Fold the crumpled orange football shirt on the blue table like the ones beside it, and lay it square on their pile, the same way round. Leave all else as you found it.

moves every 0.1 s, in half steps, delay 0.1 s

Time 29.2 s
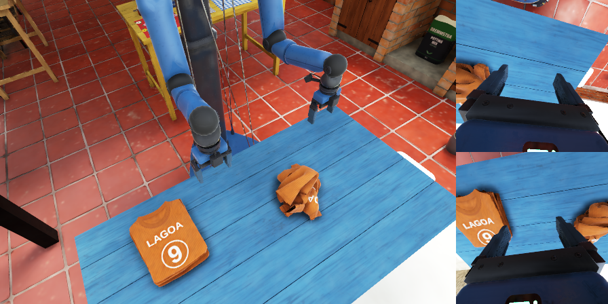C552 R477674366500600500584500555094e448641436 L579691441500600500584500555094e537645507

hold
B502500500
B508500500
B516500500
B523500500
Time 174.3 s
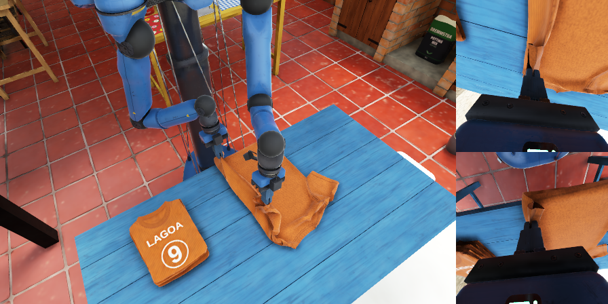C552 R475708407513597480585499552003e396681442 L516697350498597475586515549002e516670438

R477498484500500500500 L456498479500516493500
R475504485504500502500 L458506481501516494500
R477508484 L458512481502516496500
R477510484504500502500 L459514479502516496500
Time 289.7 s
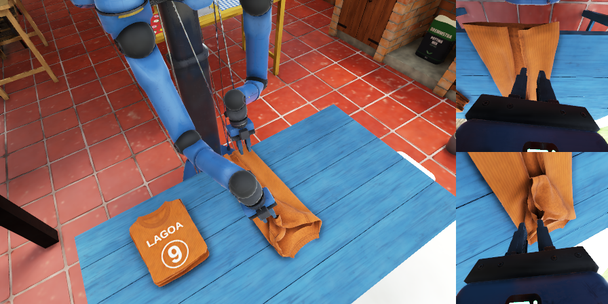C552 R520706341535594501587467537023e452674399 L502708412513596477593496537023e518685494

hold
R501496487497490502503 L523490480500508500500
R500490476493478505500 L546480457499516498503
R501488473493472505500 L558480446499518498500
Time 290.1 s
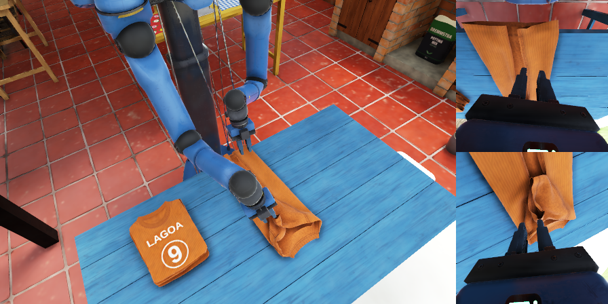C552 R520705340534594501586468540023e452674398 L504707411513596476594496534023e518685493

R501490473493472505505 L560482442499520498505
R504492473493474505500 L560484439499520498500
R505492475493474505500 L559486441499518498500
R506494477493474505500 L556490440499518498500
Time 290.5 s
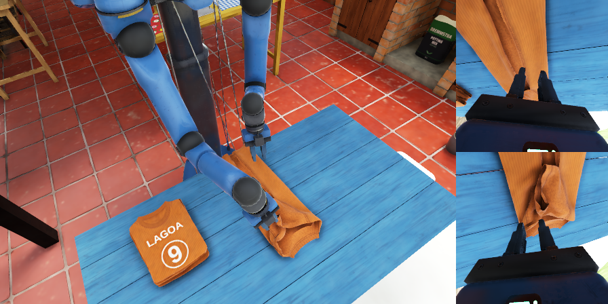C552 R521703333530595503575474561028e457668391 L519703396509596474598495518028e516685480

R507496478493474505504 L551492441499518498504
R509498482492474503500 L547496444500518500500
R510500483494474502500 L545498445504518502500
R509500484497474502500 L543500446505516504500
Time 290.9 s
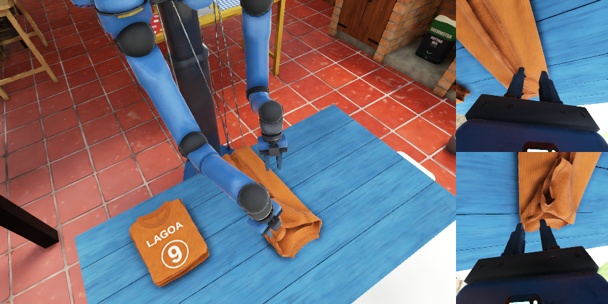C552 R522702329526596504562480576032e460664387 L530702384505596474600495504032e519683467

R509500482498472504504 L542500445506516505504
R509502482498472504500 L544500443506518505500
R510502483497474502500 L545500442505518504500
R510502483495474503500 L545502442505516504500
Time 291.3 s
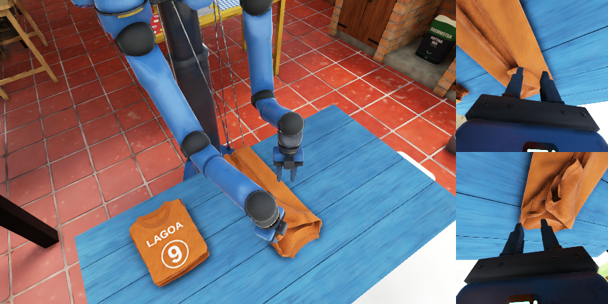C552 R524703325523597507547482586036e463660383 L539702373499597478600499492036e524679456

R509502482495474503505 L544502441506518505504
R509502482497474502500 L546504440506518505500
R510504483497474502500 L545506438505516504503
R512506482497474502500 L545506435505516504500
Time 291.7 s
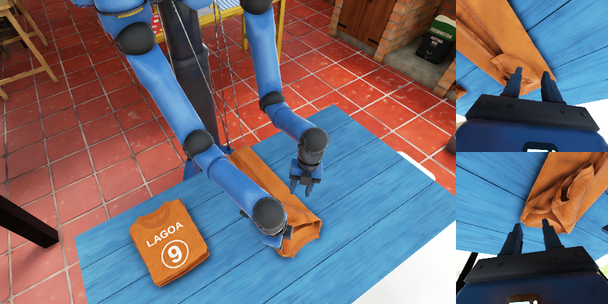C552 R527704320519598509527486595041e467652378 L550703358492598484597505477043e533668438

R512508482497474502504 L545506435505518504500
R509506482497476502500 L541508440505516504500
R509506484497478502500 L537510444505514504500
R507506488497484502500 L528506459502510503500
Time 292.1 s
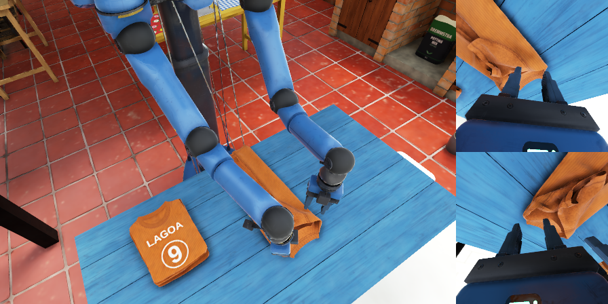C552 R529705317515598510510488599045e470646374 L558705345487599489594509467043e539656426

R502502496498492501500 L512502482
hold
L498498501499500498500
hold
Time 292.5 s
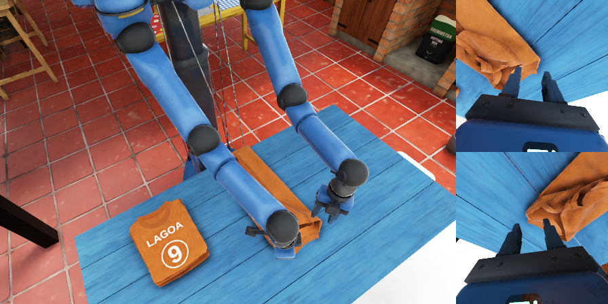C552 R530706315514599510502489599045e472642372 L562706340485598491592511462043e543647420

R500500500
R502502499 L500502500
R500510500e498514501 L500510500e500512500
R500526500e498532501 L498526501e500528500
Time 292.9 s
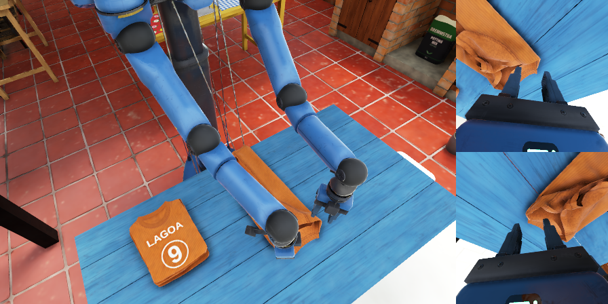C552 R530706315514599510502489599045e472642372 L562706340485598491592510462043e543648420

R500538500e498544501 L498538501e500542500
R500540500e498544501 L500540500e500542500
R500534500e498536501 L500534500e500534500
R500518500e498520501 L500516500e500518500
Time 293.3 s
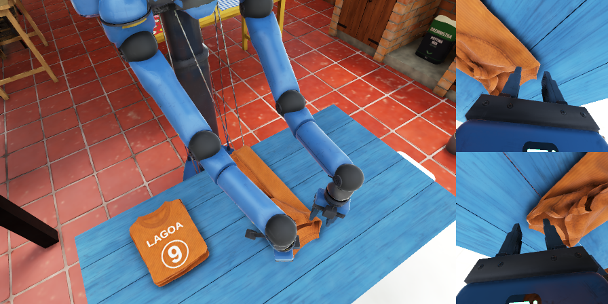C552 R530714315514599510502489599045e472650372 L562714340485598491592510462043e542656420

Re500504500 Le500504500
hold
hold
hold
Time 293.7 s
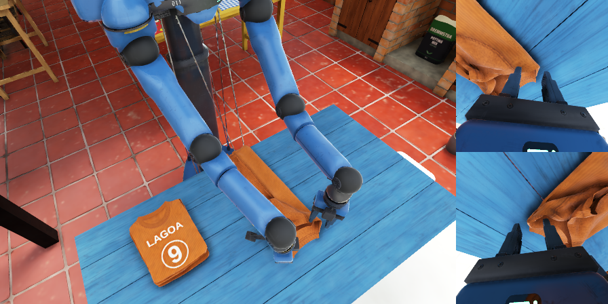C552 R530716315514599510502489599045e472652372 L562716340485598491592510462043e543658420

R500504500 L501506502
R500510500 L501512502
R500510500 L501512502
R498510501499500498500 L502510499
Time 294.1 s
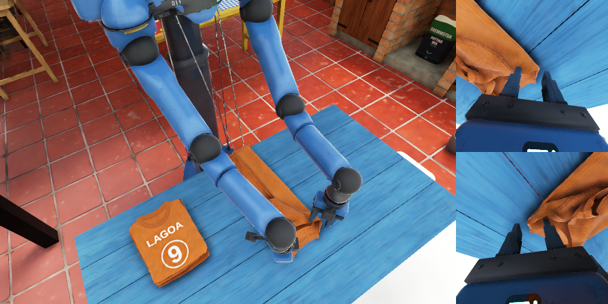C552 R530717315514599510502489599045e472652372 L562717340485598491592510462043e543658420

R498510501 L502510499
R499512503 L501512502
R501512502 L501512502
R500510500 L501512502
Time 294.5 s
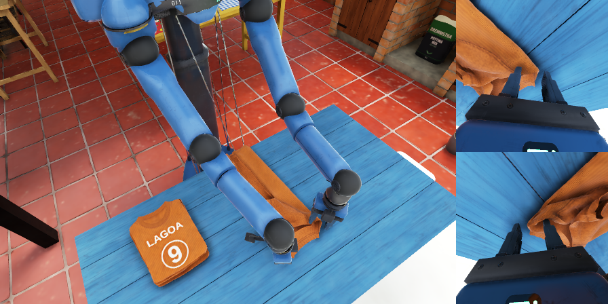C552 R530720316515598510502490599045e472653372 L563720340485598491592510462043e543658420

R500510500 L501512502
R498510501 L501510502
L500506500
hold
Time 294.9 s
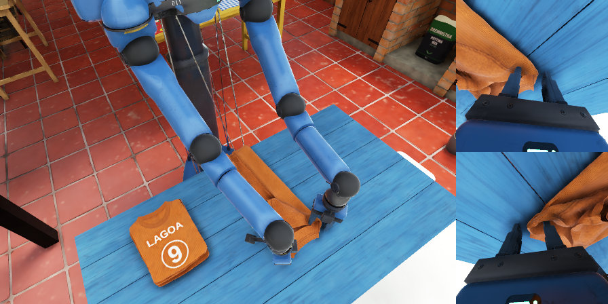C552 R530722316515598510502490599045e472652372 L563722340485598491592510462043e543658420

hold
hold
R501502502
R501504502 L500502500
R500504500 L500504500
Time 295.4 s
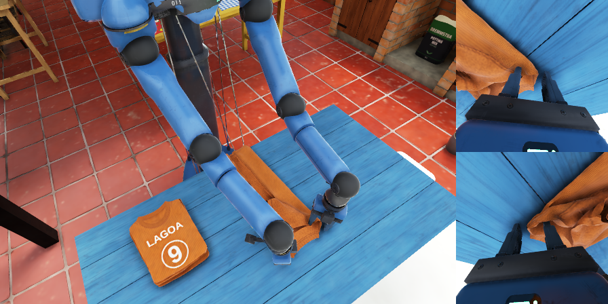C552 R530723316514598510502490599045e472652372 L563723340485598491592510462043e543657420

R500504500
R500504500 L498502501
R501504502
R501506502 L500504500
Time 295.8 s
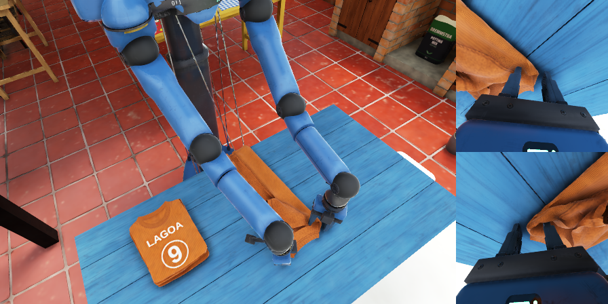C552 R530723316515598510502490599045e472652372 L563723340485598491592510462043e543657420

hold
R501504502
L499504498
hold
L500504500
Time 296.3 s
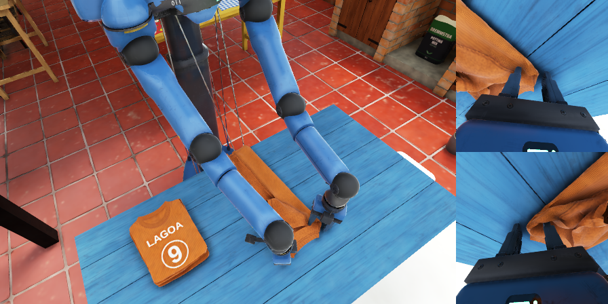C552 R530723316514599509503490600045e472652372 L563723340485598491592510462043e543657419

R501504502500500500495 L500504500500500500495
R502504503 L498504501
R502504506502498499490 L496504501500500500490
R501504509 L494504502
R500504507502500499493 L494504502500500500489
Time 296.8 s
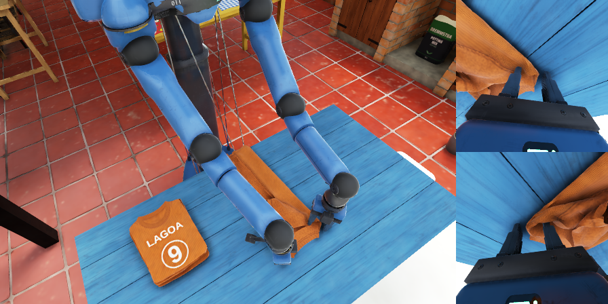C552 R530724316514599509502490600036e472653373 L562723340485598491592511462034e543658420

R500504507 L497504502
R500504507501500502494 L497504502500500500493
R502504506 L495504503
R501504504500500500495 L497504502499500498496
